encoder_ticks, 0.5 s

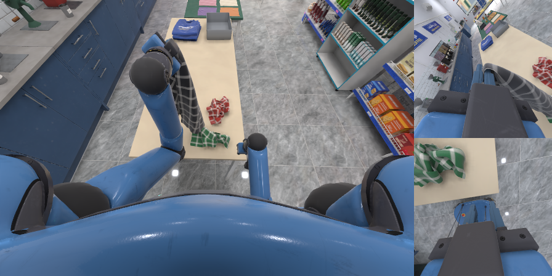R joints -4 -12 130 -1 -106 4, 384 -196 141, 21 0 -98, 0 -100 0, 30. L joints -19 35 143 -18 -102 -53, 569 122 594, 97 -1 -24, -20 -59 -79, 6. Torso joints 743. Base. Head 0 62. Camera 95 0 850, 47 0 -88, 0 -100 0
1997,1907,3528,2038,847,2098,30,1835,2448,3673,1842,886,1440,6,743,0,0,2048,2049,2754

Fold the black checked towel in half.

1995,1908,3527,2037,847,2100,30,1838,2448,3674,1844,887,1441,4,743,-35,-110,2044,2050,2754
